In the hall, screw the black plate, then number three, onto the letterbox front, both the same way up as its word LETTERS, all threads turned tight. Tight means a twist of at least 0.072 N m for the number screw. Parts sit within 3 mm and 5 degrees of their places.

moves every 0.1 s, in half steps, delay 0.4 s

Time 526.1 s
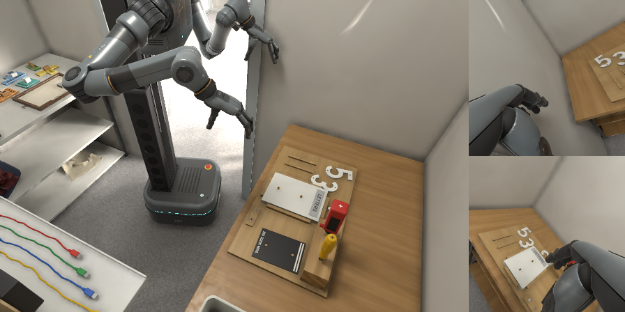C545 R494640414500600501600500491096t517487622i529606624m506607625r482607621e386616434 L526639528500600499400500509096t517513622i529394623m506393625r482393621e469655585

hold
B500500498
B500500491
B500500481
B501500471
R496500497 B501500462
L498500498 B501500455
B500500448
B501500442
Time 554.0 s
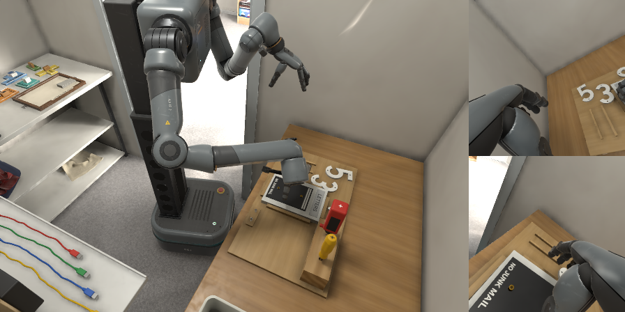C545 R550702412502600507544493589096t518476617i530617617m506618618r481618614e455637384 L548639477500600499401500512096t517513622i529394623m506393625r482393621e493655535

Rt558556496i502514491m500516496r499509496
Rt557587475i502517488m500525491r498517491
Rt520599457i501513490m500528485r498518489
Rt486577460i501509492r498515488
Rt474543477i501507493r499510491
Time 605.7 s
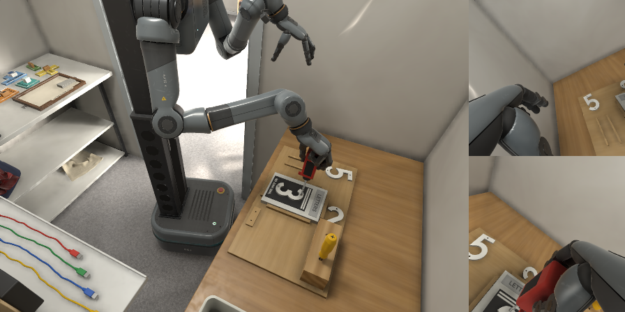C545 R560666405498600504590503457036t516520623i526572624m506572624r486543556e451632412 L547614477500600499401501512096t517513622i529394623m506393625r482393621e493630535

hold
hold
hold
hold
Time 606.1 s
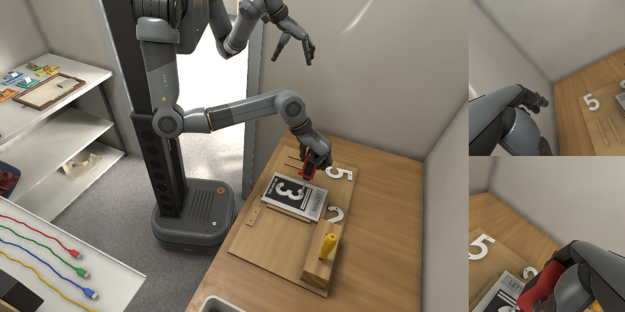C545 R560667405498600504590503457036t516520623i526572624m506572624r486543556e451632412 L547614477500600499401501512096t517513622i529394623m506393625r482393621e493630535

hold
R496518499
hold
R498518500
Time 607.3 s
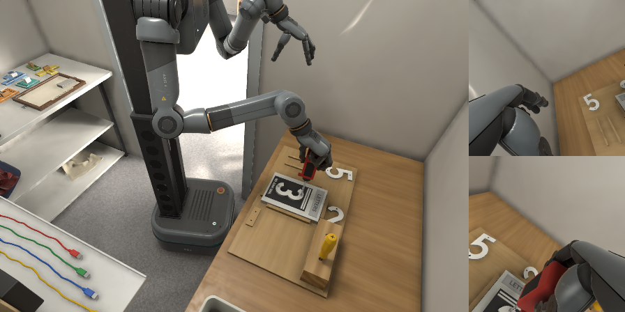C545 R560667405498600504591503458036t512520623i526571624m506573624r486543556e451632412 L547614477500600499401501512096t517513622i529394623m506393625r482393621e493630535

hold
Rt514532491
hold
hold
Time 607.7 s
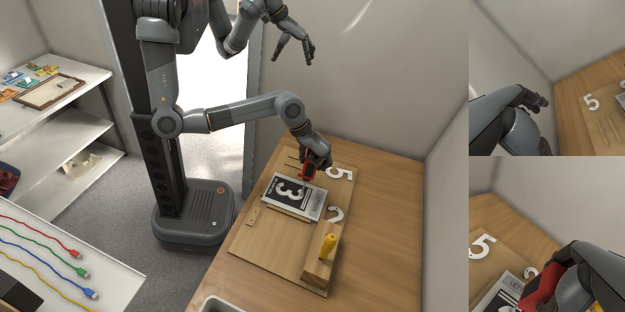C545 R560667405498600504591503459036t512520623i526570624m506573624r486543556e450632411 L547614477500600499401501512096t517513622i529394623m506393625r482393621e493630535

Rt515532491
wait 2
R498512498502496502500
R498504498502488502500t516532490
R500500498502484502500
R500496500500482500500
R500494502500482500500
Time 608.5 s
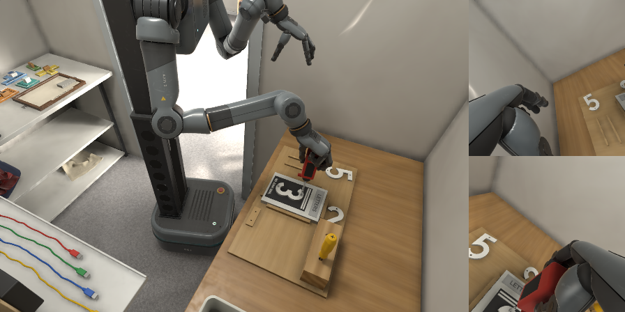C545 R560667405498600504592503460036t513520623i526571624m506573624r486543556e450632411 L547614477500600499401501512096t517513622i529394623m506393625r482393621e493630535

R500490502500484500500
R500486502500488500500t507532490i498484496
R500482502500490500500
Rt503532490m500487495
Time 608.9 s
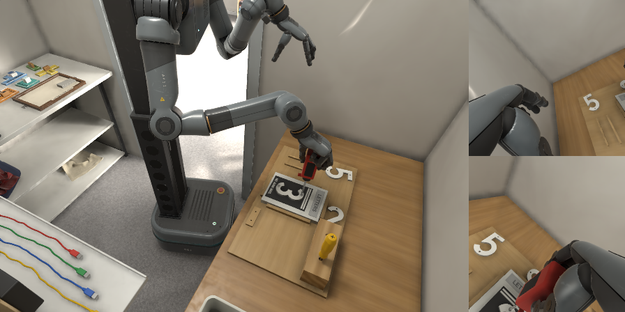C545 R560667405497600504597504474036t520519623i526572624m506571624r486543556e449630406 L548615476500600499401500512096t517513622i529394623m506393625r482393621e493630535

hold
hold
Rt501532490
hold
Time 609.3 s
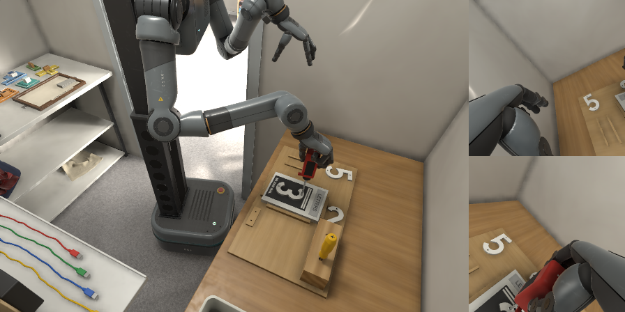C545 R560665405496600504599505484036t524519624i526572624m506570624r486543556e449628404 L548614476500600499401500512096t517513622i529394623m506393625r482393621e493630535

R500496500500504500500
R500498500500508500500
R498500502500510500500t500532490
R498500502500510500500
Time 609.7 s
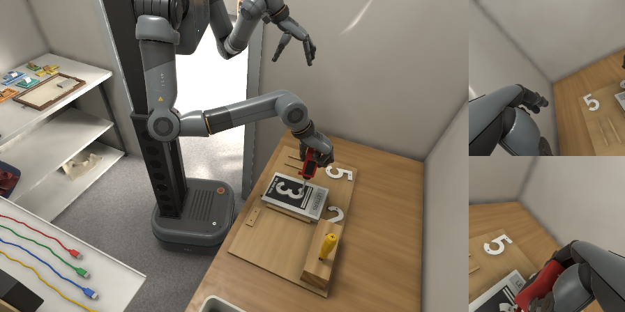C545 R560665405496600504599505484036t523519623i526572625m506570624r486543556e449628404 L548614476500600499401500512096t517513622i529394623m506393625r482393621e493630535

R498500502500510500500
R498500500500510500500
R498498500500510500500
R500498502500510500500t501531490
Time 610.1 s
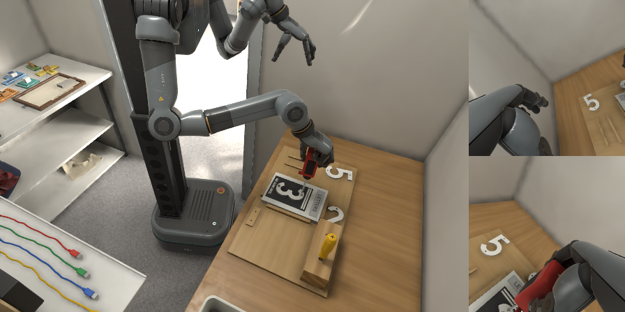C545 R561665405496600504598504479036t522519623i526572625m506570624r486543556e450629405 L548614476500600499401500512096t517513622i529394623m506393625r482393621e493630535

R500498502500510500500
R500498500500508500500
hold
hold
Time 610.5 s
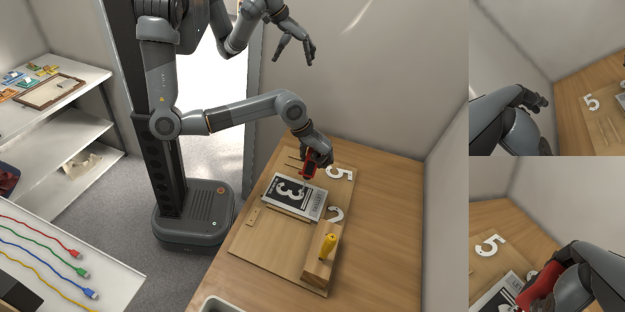C545 R560665405497600504596504471036t520519623i526572625m506571624r486543556e450630408 L548614476500600499401500512096t517513622i529394623m506393625r482393621e493630535

R491486505500502500500t501531491
R478476510500504500500
R458480521500508500500
R442490530500510500500
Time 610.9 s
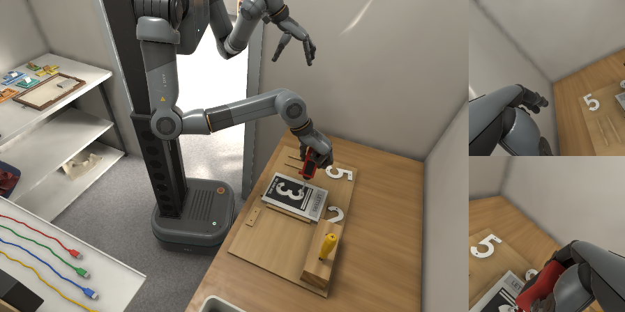C545 R560665405497600504594504467036t519519623i526572625m506571624r486543556e450631409 L548614476500600499401500512096t517513622i529394623m506393625r482393621e493630535

R435496533500512500500
R438496530500512502500
R451500524500508502500
R467504516
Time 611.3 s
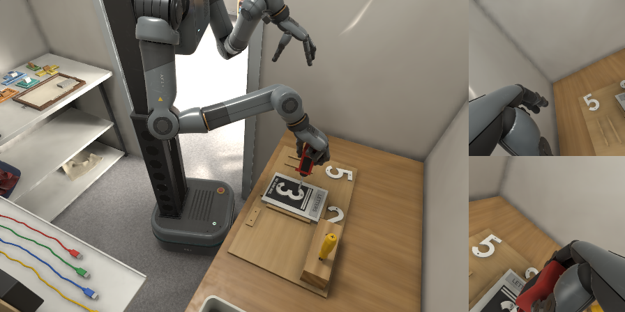C545 R556662407497600505593504463036t518520623i526572624m506571624r486543556e446631410 L548615476500600499401500512096t517513622i529394623m506393625r482393621e493630535

R482504509
R495500503500500500500
hold
hold
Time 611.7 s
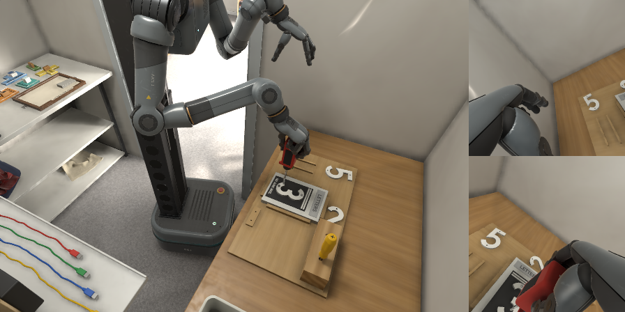C545 R542662414497600504590504456036t518519623i526572624m506571624r486543556e433632416 L547614476500600499401500512096t517513622i529394623m506393625r482393621e493630535

R500504502
R500510502
R500508502
hold
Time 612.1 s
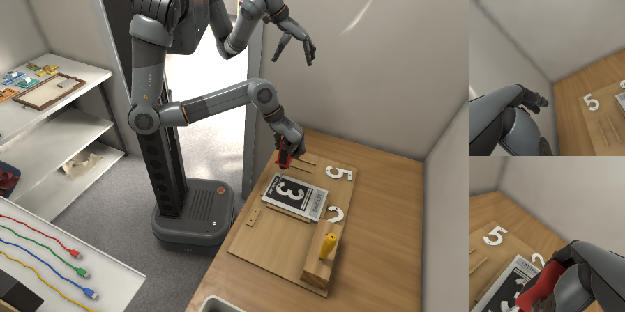C545 R541663415497600504590504456036t518519623i526572624m506571624r486543556e432632416 L548614476500600499401500512096t517513622i529394623m506393625r482393621e493630535

hold
hold
R500498502t501531491
R500500502
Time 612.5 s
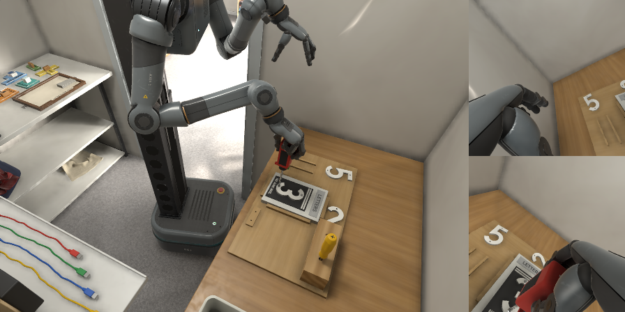C545 R541664415497600504590504456036t518519623i526572624m506571624r486543556e432632417 L548614476500600499401500512096t517513622i529394623m506393625r482393621e493630535

R498502502
R498504500e495496495
R500506500e497496495
R500504500e498498498
R500502502e498502500
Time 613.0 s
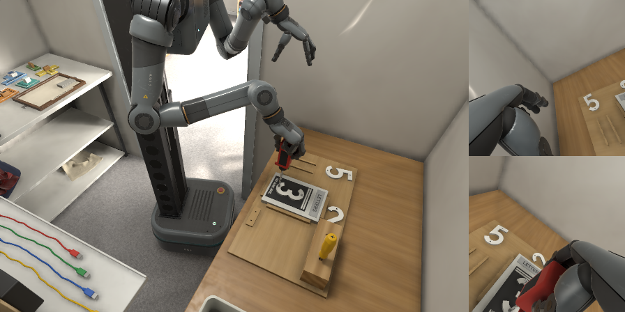C545 R541665415497600504590504456036t516519623i526572624m506572624r486543556e432632417 L548614476500600499401500512096t517513622i529394623m506393625r482393621e493630535

R500502502500500500500
hold
Rt504531491i499485496
hold
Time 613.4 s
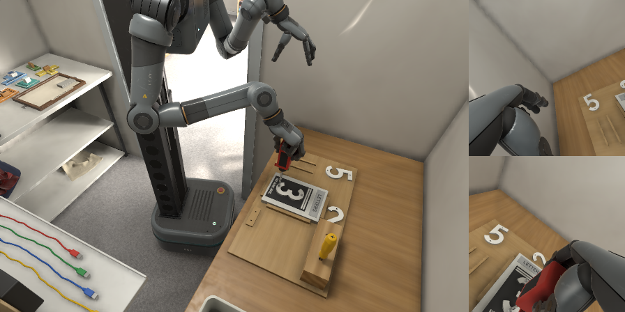C545 R541666415498600504590504456036t516519623i526572624m506572624r486543556e432631416 L548614476500600499401500512096t517513622i529394623m506393625r482393621e492630535

R498508500
R498514500
R498518500
R498520500
R500522498
hold
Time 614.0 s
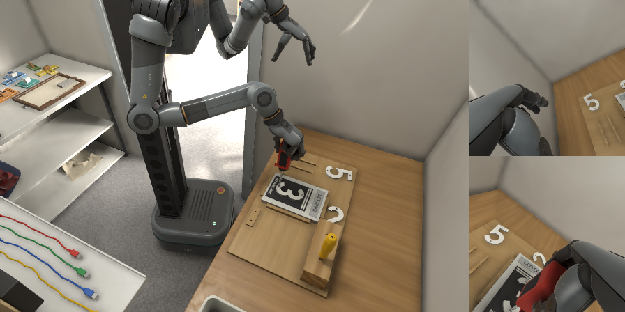C545 R541666415498600504590504456036t516519623i526572624m506572624r486543556e432631416 L547614477500600499401500512096t517513622i529394623m506393625r482393621e493630535

hold
hold
hold
hold
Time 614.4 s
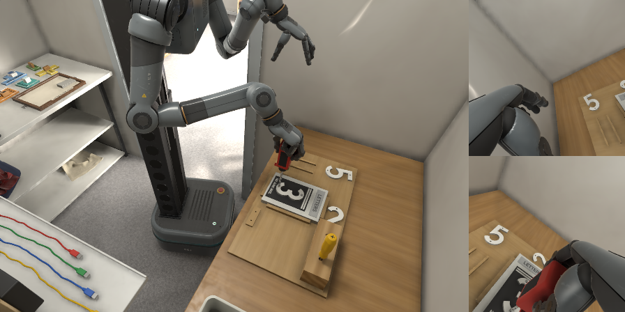C545 R541666415499600504590503456036t516520623i526572624m506572624r486543556e432631416 L547614477500600499401501512096t517513622i529394623m506393625r482393621e492630535

hold
hold
hold
R496520499
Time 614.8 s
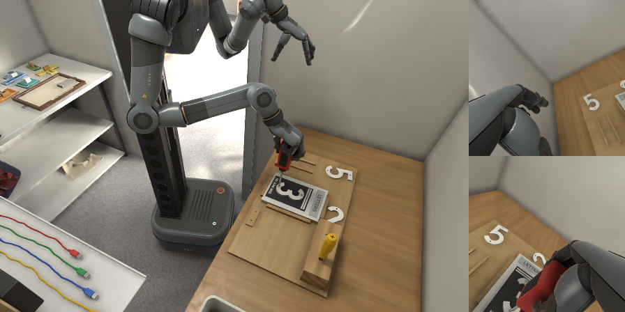C545 R541666415498600504590503456036t516520623i526572624m506572624r486543556e432631416 L547614477500600499401501512096t517513622i529394623m506393625r482393621e492630535

hold
hold
hold
hold
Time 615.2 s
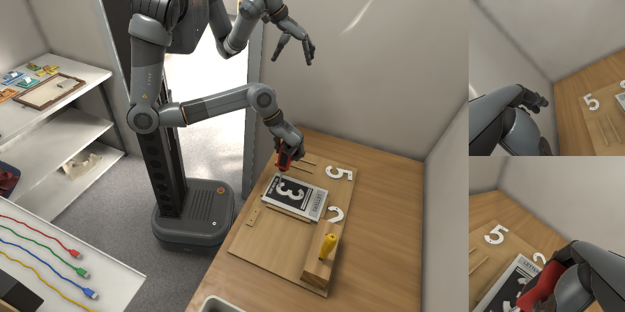C545 R541666415498600504590503456036t516520623i526572624m506572624r486543556e432631416 L547614477500600499401501512096t517513622i529394623m506393625r482393621e492630535

hold
hold
hold
hold
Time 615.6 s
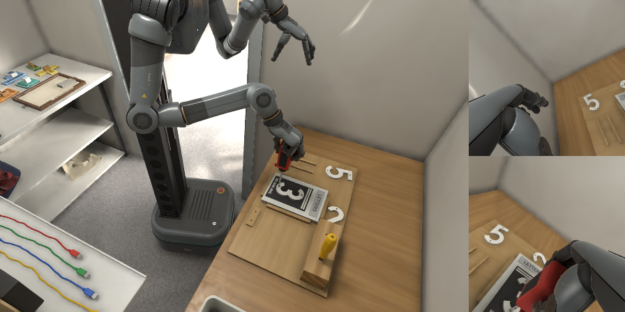C545 R541667415498600504590503456036t516520623i526572624m506572624r486543556e431631417 L547614477500600499401501512096t517513622i529394623m506393625r482393621e492630535

R500518500
hold
R498518500
hold
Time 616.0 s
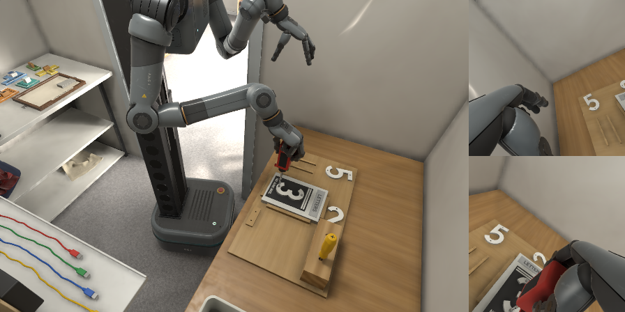C545 R541667415498600504590503456036t516520623i526572624m506572624r486543556e431631417 L547614477500600499401501512096t517513622i529394623m506393625r482393621e493630535

hold
hold
hold
Rt511531491i499487497m500483495
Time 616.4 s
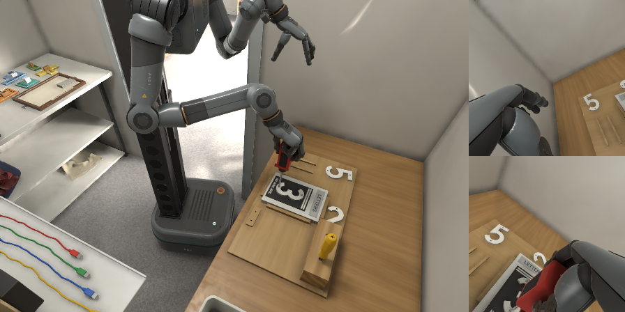C545 R541667415498600504590503456036t516520623i526572624m506572624r486543556e432631417 L547614477500600499401501512096t517513622i529394623m506393625r482393621e493630535

R498518498
hold
Rt513532491
hold
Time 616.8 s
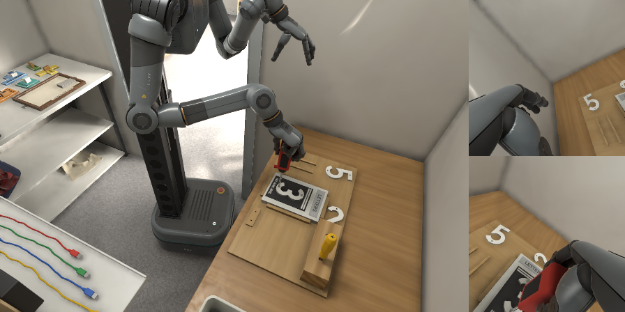C545 R541667415499600505590503457036t510520623i526570624m506573624r486544556e431631416 L547614477500600499401501512096t517513622i529394623m506393625r482393621e493630535

hold
hold
Rt513532491
hold
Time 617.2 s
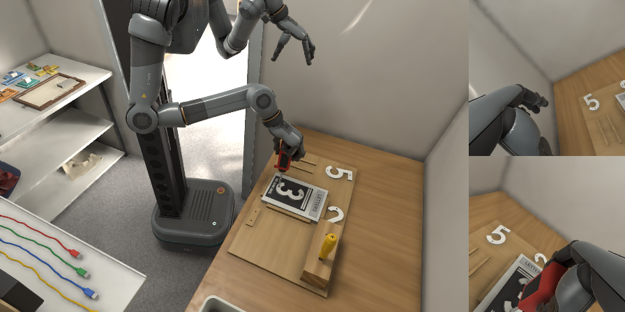C545 R541667416499600505590503458036t511520623i526570624m506573624r486543556e431631416 L547614477500600499401501512096t517513622i529394623m506393625r482393621e493630535

hold
hold
hold
R498512500
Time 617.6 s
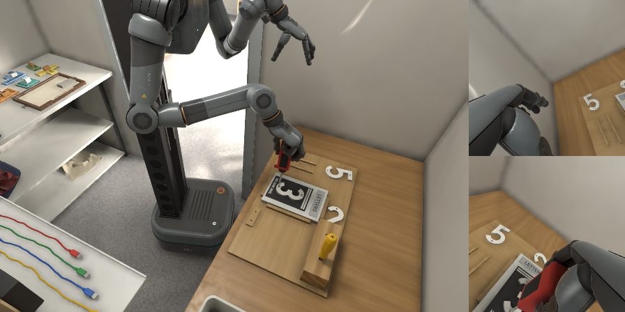C545 R541667415498600504590503457036t512519623i526570624m506573624r486543556e431631416 L547614477500600499401501512096t517513622i529394623m506393625r482393621e493630535

R498504500t512532491
R498498500500502500500
R498492500500500500500
R498490500500498500500
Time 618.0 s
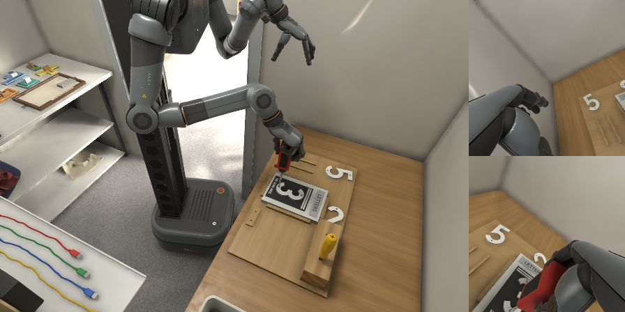C545 R541667415498600504590503457036t514519623i526571624m506573624r486543556e431631416 L547614477500600499401501512096t517513622i529394623m506393625r482393621e493630535

R500490500500494500500
R500490500500492500500
R500490500500492500500
R500492502500492500500
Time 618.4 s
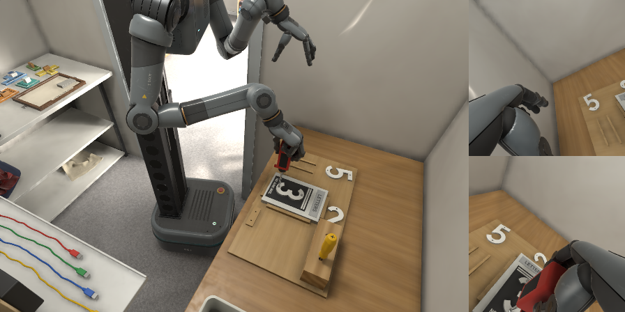C545 R541667415497600504591504458036t515519623i526571624m506573624r486543556e431631416 L548615476500600499401500512096t517513622i529394623m506393625r482393621e493630535

R500492502500492500500
R500488502500492500500
R500486502500494500500
Rt505531491i498484496
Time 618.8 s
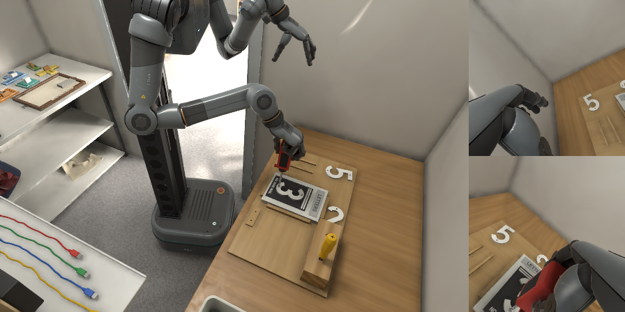C545 R541666415497600504594504466036t518520623i526572625m506572624r486543556e431630413 L548614476500600499401500512096t517513622i529394623m506393625r482393621e493630535

R500494502500500500500
hold
Rt503531491
hold
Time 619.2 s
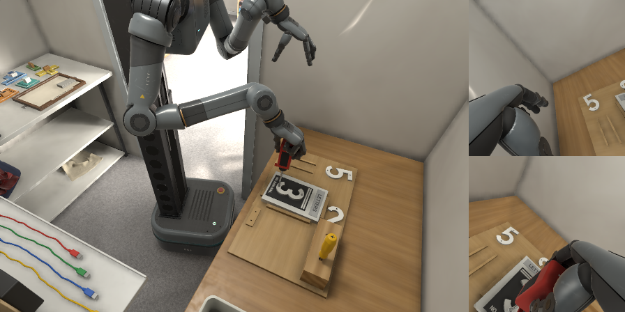C545 R541665415497600504596504472036t520520624i526573625m506572624r486543556e431629411 L548614476500600499401500512096t517513622i529394623m506393625r482393621e493630535

R500496502500498500500
R500498500500492500500
R498498500500490500500t502531491m500486495
R498498500500492500500
hold
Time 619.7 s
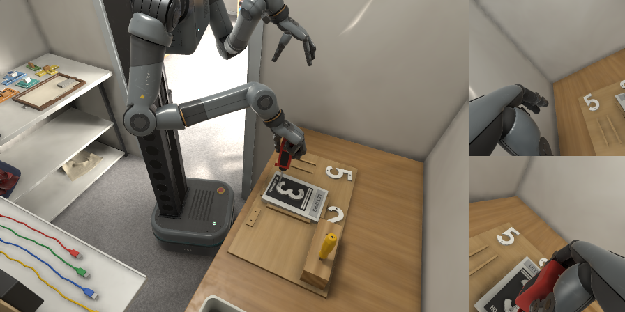C545 R541665415497600504596504472036t520520624i526572625m506571624r486543556e431629411 L548614476500600499401500512096t517513622i529394623m506393625r482393621e493630535

R500500500500502500500
R500500500500506500500
R500500502500508500500t501531491
R498498502500510500500
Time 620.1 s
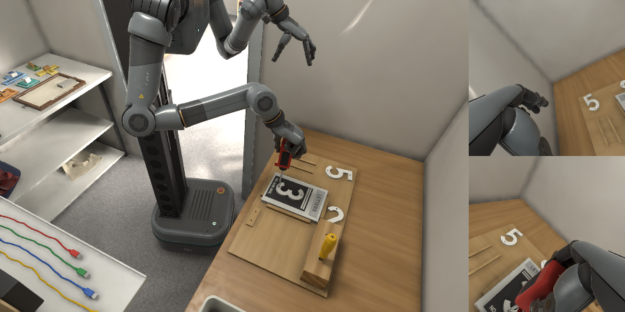C545 R541665415497600504597504478036t519520624i526572625m506571624r486543556e431628409 L548614476500600499401500512096t517513622i529394623m506393625r482393621e493630535

R498498500500510500500
R498498500500510500500
R500498500500508500500
R500498502500504500500
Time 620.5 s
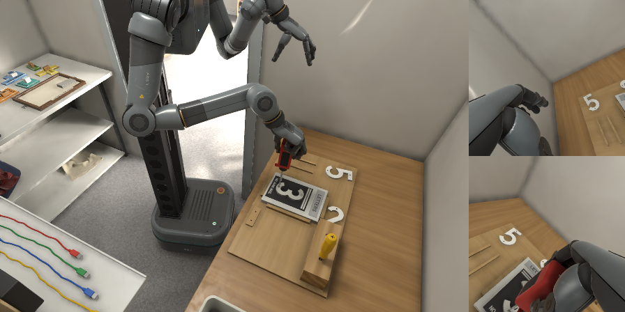C545 R542665415497600504596504474036t518520624i526572625m506571624r486543556e431629411 L548615476500600499401500512096t517513622i529394623m506393625r482393621e493630535

hold
hold
R501476496t501531491
R506458489500502500500
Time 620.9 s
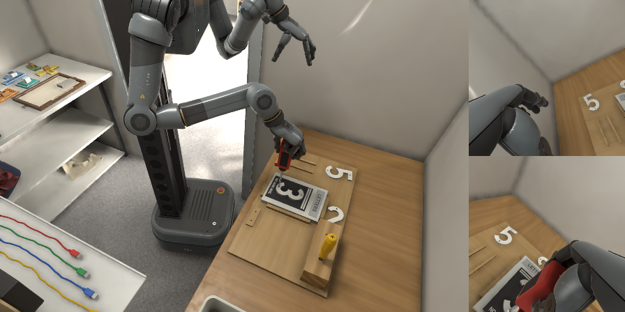C545 R541665415497600504595504468036t518520624i526572625m506572624r486543556e431630413 L548614476500600499401500512096t517513622i529394623m506393625r482393621e493630535

R520456465
R533466439500504500500
R542476420498506498500
R546484413498506498500
